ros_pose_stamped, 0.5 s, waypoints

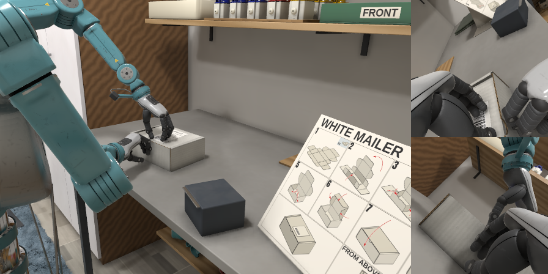R 465 58 836, 65 24 -72, 68 22 70, 14, tips 15 32 124, 21 62 126, 4 59 124. L 518 51 893, 3 0 -100, -46 89 -1, 29, tips 14 -26 124, 21 -69 126, 4 -70 126. Base. Camera -47 -868 1269, 61 72 -33, 77 -64 2
right_pose: {position: {x: 0.4647, y: 0.0579, z: 0.8358}, orientation: {x: 0.542, y: 0.752, z: 0.310, w: 0.212}}
right_gripper: {position: 0.0135}
right_thumb: {thumb_x: 0.0153, thumb_y: 0.0321, thumb_z: 0.1241}
right_index: {index_x: 0.0207, index_y: 0.0621, index_z: 0.1258}
right_middle: {middle_x: 0.0040, middle_y: 0.0591, middle_z: 0.1242}
left_pose: {position: {x: 0.5178, y: 0.0508, z: 0.8931}, orientation: {x: -0.236, y: 0.972, z: -0.003, w: 0.015}}
left_gripper: {position: 0.0287}
left_thumb: {thumb_x: 0.0145, thumb_y: -0.0259, thumb_z: 0.1242}
left_index: {index_x: 0.0208, index_y: -0.0693, index_z: 0.1256}
left_middle: {middle_x: 0.0036, middle_y: -0.0699, middle_z: 0.1256}
base: {forward: 0.0000, left: 0.0000, turn_left: 0.000}

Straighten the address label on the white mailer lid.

right_pose: {position: {x: 0.4689, y: 0.0564, z: 0.8350}, orientation: {x: 0.545, y: 0.752, z: 0.306, w: 0.210}}
right_gripper: {position: 0.0170}
right_thumb: {thumb_x: 0.0152, thumb_y: 0.0320, thumb_z: 0.1241}
right_middle: {middle_x: 0.0041, middle_y: 0.0661, middle_z: 0.1267}
left_pose: {position: {x: 0.5131, y: 0.0522, z: 0.8990}, orientation: {x: -0.234, y: 0.972, z: 0.002, w: 0.010}}
left_gripper: {position: 0.0305}
left_thumb: {thumb_x: 0.0155, thumb_y: -0.0248, thumb_z: 0.1242}
left_index: {index_x: 0.0212, index_y: -0.0695, index_z: 0.1259}
left_middle: {middle_x: 0.0037, middle_y: -0.0705, middle_z: 0.1259}
base: {forward: 0.0001, left: 0.0000, turn_left: 0.000}
